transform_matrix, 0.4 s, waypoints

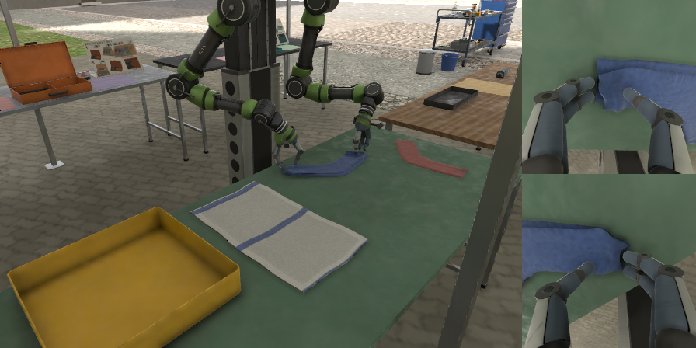R 209 -113 39, 7 8 -99, -63 -77 -11, 40, tips 0 -29 146, 12 28 147, -12 28 146. L 337 200 38, 2 -10 -99, 14 -98 10, 40, tips 0 29 145, 12 -28 146, -12 -28 146. Base. Camera 1119 -1115 705, -65 60 -47, 69 72 -3
right matrix: 0.770 -0.634 0.067 0.209 -0.638 -0.766 0.082 -0.113 -0.001 -0.106 -0.994 0.039; gripper: 0.040; thumb: 0.000 -0.029 0.146; index: 0.012 0.028 0.147; middle: -0.012 0.028 0.146
left matrix: 0.990 0.139 0.017 0.337 0.140 -0.985 -0.104 0.200 0.003 0.105 -0.994 0.038; gripper: 0.040; thumb: 0.000 0.029 0.145; index: 0.012 -0.028 0.146; middle: -0.012 -0.028 0.146
base: 0.000 0.000 0.000

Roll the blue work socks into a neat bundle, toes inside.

right matrix: 0.763 -0.643 0.067 0.211 -0.647 -0.758 0.081 -0.110 -0.001 -0.105 -0.994 0.012; gripper: 0.033; thumb: 0.000 -0.025 0.145; index: 0.012 0.024 0.147; middle: -0.012 0.025 0.146
left matrix: 0.990 0.138 0.016 0.339 0.139 -0.985 -0.097 0.197 0.003 0.099 -0.995 0.012; gripper: 0.032; thumb: 0.000 0.025 0.145; index: 0.012 -0.025 0.146; middle: -0.012 -0.025 0.146
